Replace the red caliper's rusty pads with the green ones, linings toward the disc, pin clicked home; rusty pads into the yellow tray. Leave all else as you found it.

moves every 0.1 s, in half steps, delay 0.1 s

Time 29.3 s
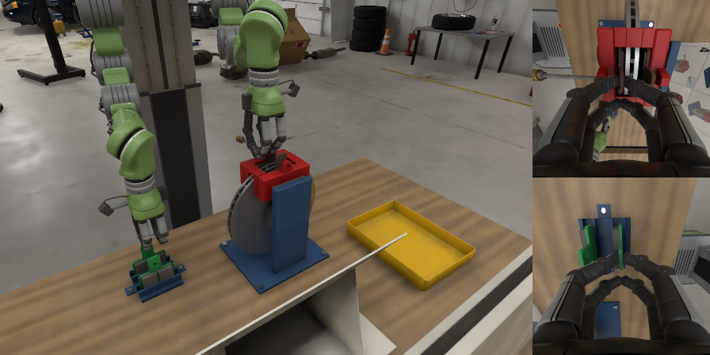C531 R432636403500600500442500581000t518492646i518508647m482505646r482494646e399576473 L497585420500600500558500418000t518507646i518492646m482495646r482505646e480542494

Rt500527483m500465474r500535474
R500494502 L501494506i500538473
R500482502 L501484506
R500468502 L500470504
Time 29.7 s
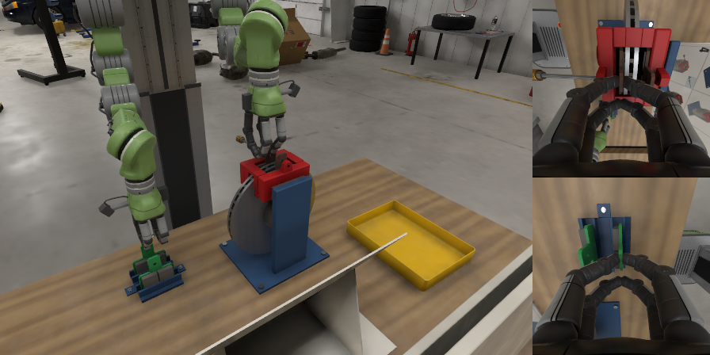C531 R432636403500600500442500581000t518493646i518507646m482505645r482495645e399576473 L497585420500600499558499418000t518506645i518492646m482495645r482505645e480542494

R502452502 L500450504
R506438505 L500434504
R517430506 L501428506
R534426505 L505430509
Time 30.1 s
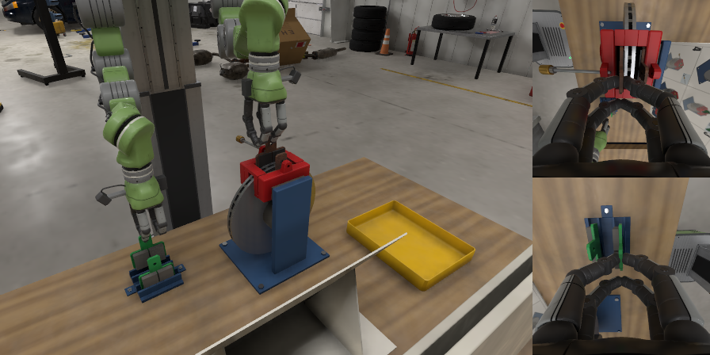C531 R432628403500600500442500581000t518493646i518507646m482505645r482495645e399573473 L497576420500600499558499418000t518506645i518492646m482495645r482505645e480536493

R552416505 L520450520498498496500
R566404507 L539470532495498493500
R571398509 L565490549489496489500
R571398509 L582498561485496486500e522538557
